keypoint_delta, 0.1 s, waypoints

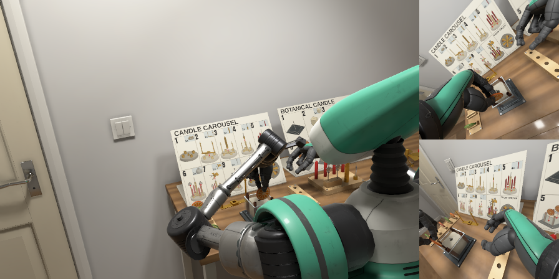R 253 568 1133, -67 64 -37, -49 -1 87, 24, tips 15 27 124, 24 66 126, 7 67 125, -10 40 66, -22 39 60. L 123 561 1008, -1 100 1, 31 1 -95, 1, tips 15 -37 124, 24 -53 126, 7 -53 125, -10 -41 62, -21 -40 56. Base. Camera 1561, -3 35 93, 100 9 0

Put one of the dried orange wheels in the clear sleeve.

R501500499502500497498500505t500500500i500500500m500500500r500501499l501500499 L499507500500500504503500495t500496499i499502499m500503499r500500500l500500500 B500500500
